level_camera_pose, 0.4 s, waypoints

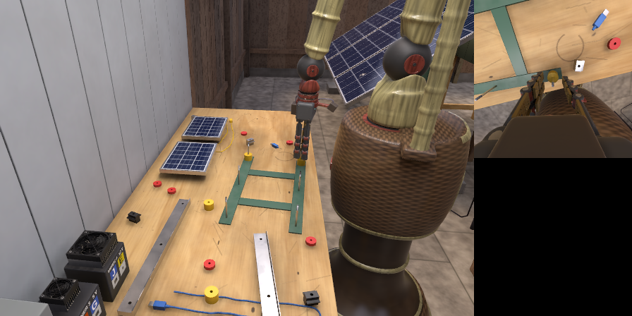R 219 523 1027, 0 100 1, 35 0 94, 42. Base. Camera 584, 0 47 88, 100 1 0
R555631507500600501535500594042 B500500500

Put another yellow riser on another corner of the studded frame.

R544618498500600500528500596045
